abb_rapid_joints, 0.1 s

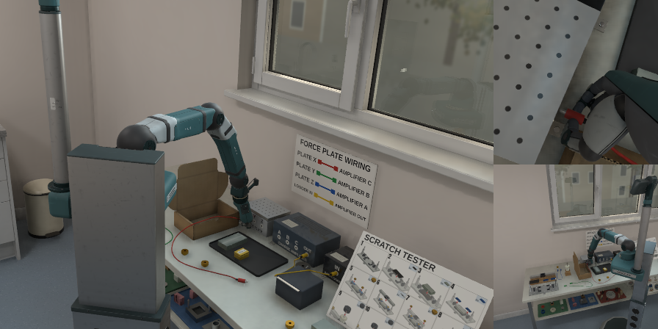R joints 28 81 72 16 124, 611 -273 33, 67 21 -71, -59 -43 -68, 3, tips 18 34 106, 19 57 108, 6 45 63. Torso joints 872. Base. Camera -1268 -473 1012, 93 10 -36, 13 -99 6
MoveAbsJ [28.1,80.6,72.1,15.6,124.2], vmax, fine, tool0;
g_MoveTo 2.6;
Set_thumb [17.7,33.6,106.4];
Set_index [19.0,57.4,108.1];
Set_middle [6.3,45.0,62.6];
Set_torso [872.2];
Set_base [0.0,0.0,0.0];

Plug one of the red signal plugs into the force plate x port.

MoveAbsJ [27.2,81.0,71.0,16.4,125.1], vmax, fine, tool0;
g_MoveTo 0.1;
Set_thumb [18.5,38.6,104.4];
Set_index [19.9,52.2,105.7];
Set_middle [6.3,44.3,62.7];
